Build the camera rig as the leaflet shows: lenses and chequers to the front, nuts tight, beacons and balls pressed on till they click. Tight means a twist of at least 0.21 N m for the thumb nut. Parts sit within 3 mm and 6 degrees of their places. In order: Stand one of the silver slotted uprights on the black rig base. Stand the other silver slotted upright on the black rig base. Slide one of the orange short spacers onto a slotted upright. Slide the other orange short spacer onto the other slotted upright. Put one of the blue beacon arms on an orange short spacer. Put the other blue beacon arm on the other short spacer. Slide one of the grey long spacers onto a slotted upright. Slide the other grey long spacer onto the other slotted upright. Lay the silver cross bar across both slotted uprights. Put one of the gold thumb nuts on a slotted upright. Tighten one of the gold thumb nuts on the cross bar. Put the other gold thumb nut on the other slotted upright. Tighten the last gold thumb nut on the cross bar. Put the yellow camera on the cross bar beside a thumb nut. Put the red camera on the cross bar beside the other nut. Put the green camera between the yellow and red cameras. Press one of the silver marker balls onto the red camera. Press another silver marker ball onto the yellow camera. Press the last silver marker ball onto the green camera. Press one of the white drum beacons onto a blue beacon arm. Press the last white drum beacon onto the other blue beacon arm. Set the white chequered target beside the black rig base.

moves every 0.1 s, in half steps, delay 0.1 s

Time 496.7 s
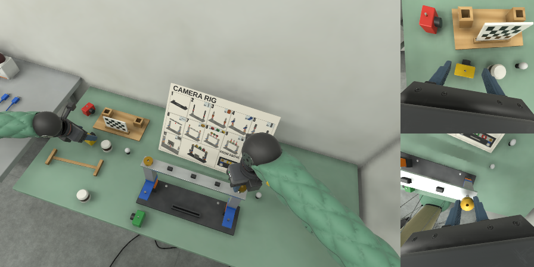C556 R542682320500600500598500522029e602614213 L399733394527587542584500446072e265659339

R498510501
R496510499
R496510499
R496510499
R497510499
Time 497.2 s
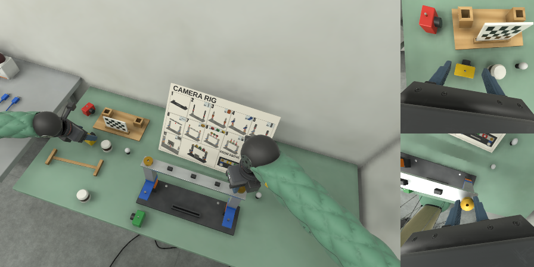C556 R542685320500600500598500522029e602615213 L400733394527587542584500446072e265659339

R497510499
R497510499
R497512499
hold
R497504499
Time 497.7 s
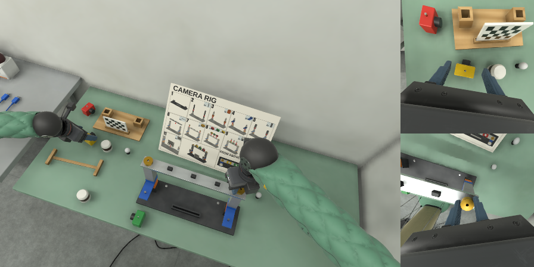C556 R542688320500600500598500522029e602616213 L400733394527587542584500446072e265659339

Re502498485
hold
hold
R497498499
hold
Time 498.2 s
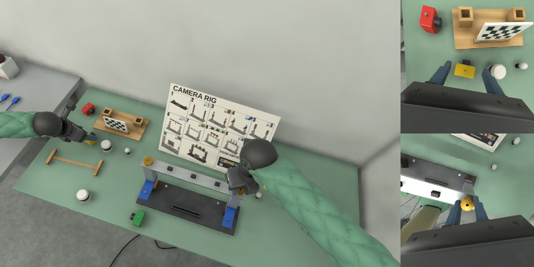C556 R542689320500600500598500522029e602615213 L399733394527587542584500446072e265659339

hold
hold
hold
hold
R496498499502542499500
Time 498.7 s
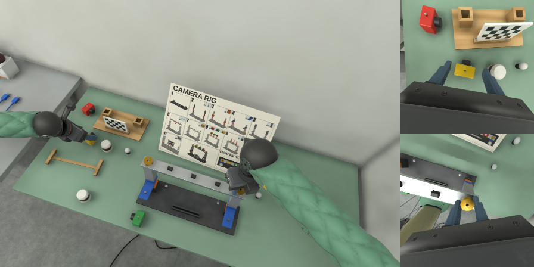C556 R542689320500600500598500522029e602615213 L400733394527587542584500446072e265659339

R496500499500584500500
R497500499500604500500
R497500499500604500500e502504485
R497500499500606500500
R496500499500606500500
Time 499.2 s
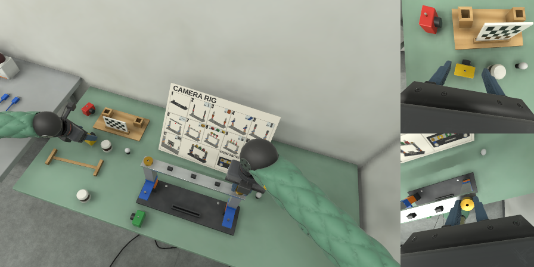C556 R542689320500600500594500466029e602615213 L400733394527587542584500446072e265659339

R496500499500606500500e503504482
R496498499500610500500
R496500499500610500500
R496500499500612500500e503504482
R496500499500614500500
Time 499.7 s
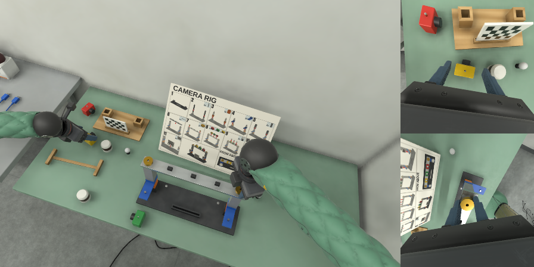C556 R543689320500600500516500401029e602616213 L400733394527587542584500446072e265659339

R496500499500614500500
R496500499500616500500e503504482
R496500499500614500500
R496500499500616500500
R496500499501612502500e500504487
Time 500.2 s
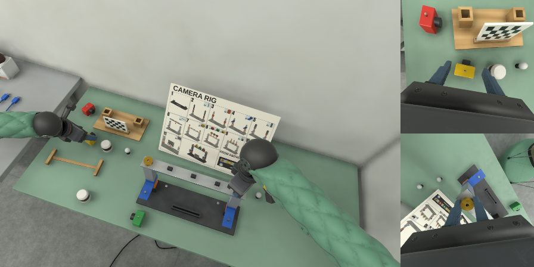C556 R543689320500600500423500436029e602615214 L400733394527587542584500446072e265660339

R496500499503614501500
R496500499502614499500
R496500499500614500500e502506485
R496500499501612502500
R496500499501610502500
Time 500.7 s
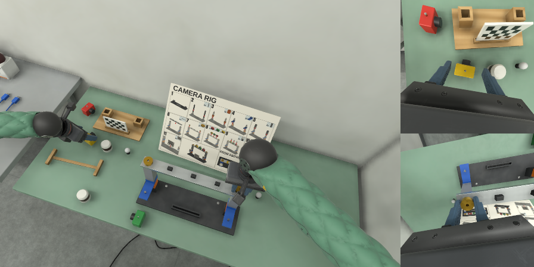C556 R542689320501600500403501522029e602615213 L400733394527587542584500446072e265659339

R497500499501610502500e501502483
R498500501501610502500
R496500501500608500500
R496500499500608500500
R497500499502604499500e502504480
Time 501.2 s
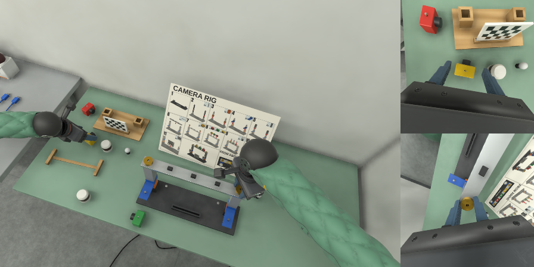C556 R542689320500600500474500597029e602615214 L399733394527587542584500446072e265659339

R497500499502604499500
R497500499500600500500
R498498501500564500500
R497498499500524500500
hold
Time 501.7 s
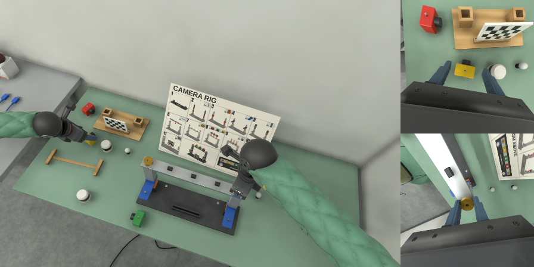C556 R542689320500600500552500585029e602616213 L399733394527587542584500446072e265660339

hold
R497500499500500500515
R497500499500500500511
hold
hold
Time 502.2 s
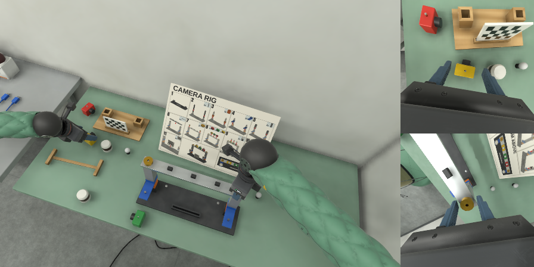C556 R542689320500600500556500583044e602616213 L400733394527587542584500446072e265659339

hold
hold
R496498499500492500500
R496498499500458500500e503498482
R497498499500420500500
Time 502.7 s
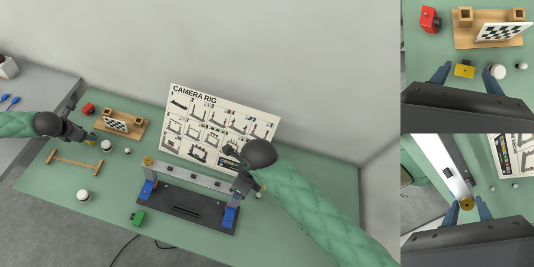C556 R542689320500600500555500583040e602616213 L400733394527587542584500446072e265659339

R497498499502400499500
R497500499502398499500e500504487
R497500499500396500500
R498498501500394500500
R497500499500392500500e500506487
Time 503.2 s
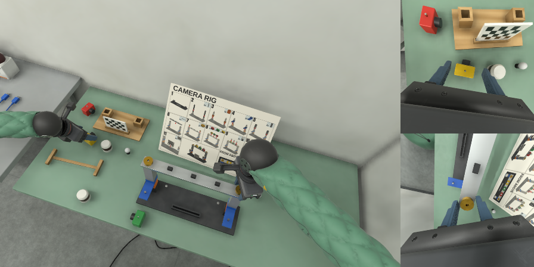C556 R542689320500600500483500599040e602615213 L400733394527587542584500446072e265659339

R497498499500392500500
R496498499502390499500
R496500499502388499500e501502483
R497500499500386500500
R497498499500388500500
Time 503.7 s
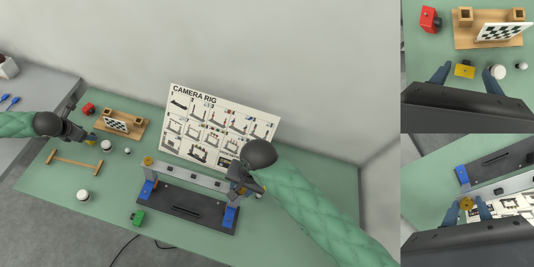C556 R542689320500600500405500532040e602615213 L400733394527587542584500446072e265659339

R497498499500388500500
R497500499500388500500e502506487
R497498499500384500500
R497500499500384500500e502500485
R497500499502386499500
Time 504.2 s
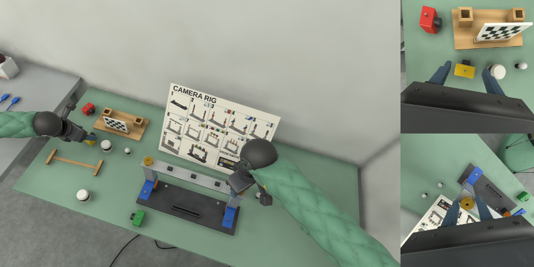C556 R542689320500600500417500444040e602616213 L400733394527587542584500446072e265659339

R496496499502388499500
R496498499500388500500e501502489
R497500499500390500500
R497498499500390500500
R497500497500390500500e500504487
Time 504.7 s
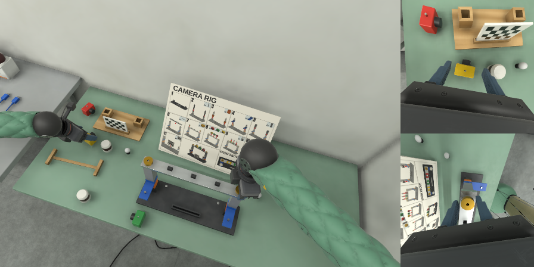C556 R542689320500600500514500401040e602615213 L400733394527587542584500446072e265659339

R497500499500392500500
R498498501500390500500
R497500499500394500500e500506487
R497498499502394499500
R497498499502394499500
